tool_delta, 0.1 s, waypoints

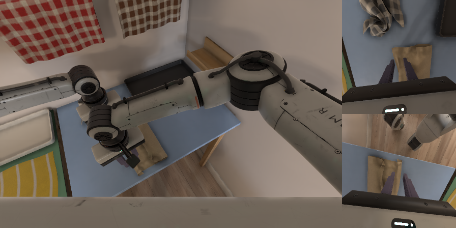R -141 534 165, 0 100 0, -83 0 -56, 30. L -229 536 297, -1 100 1, 80 0 61, 32. Base. Head 0 56. Camera 573, 0 83 56, 100 0 0

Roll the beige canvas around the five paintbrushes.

R500500500500500500503 L500501500 B500500500 E499499
